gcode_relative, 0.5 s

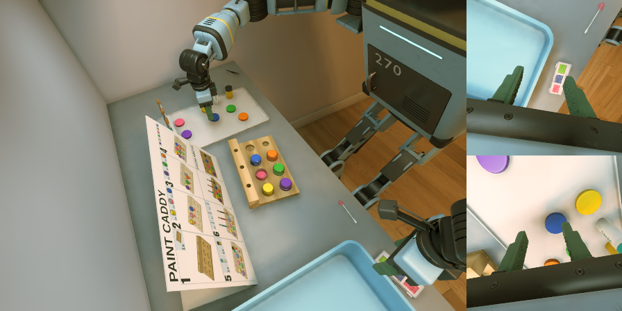R 586 -336 62, -6 2 -100, -25 -97 0, 52. L 457 339 170, 2 -14 -99, -98 -20 1, 60. Base. Camera 748 329 683, -20 -56 -80, -90 43 -8

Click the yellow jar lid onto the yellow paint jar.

T1 G91 G1 X-4.7 Y-71.2 Z-7.7 A1.4 B5.4 C-19.7 S51.5
